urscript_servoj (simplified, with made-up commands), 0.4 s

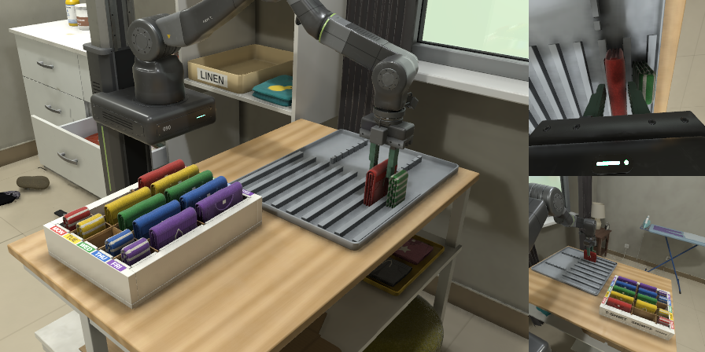R joints -12 71 38 0 70 101, 774 80 84, 0 0 -100, 100 2 0, 34. Torso joints 471. Base. Camera 1324 -944 638, -59 66 -45, 74 67 1
servoj([-0.2027, 1.2424, 0.6698, -0.0028, 1.2295, 1.7583])
rq_move(177)
set_torso([0.471])
set_base([0.000, 0.000, 0.0000])

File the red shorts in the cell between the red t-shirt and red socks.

servoj([-0.2019, 1.2442, 0.6658, -0.0031, 1.2323, 1.7576])
rq_move(228)
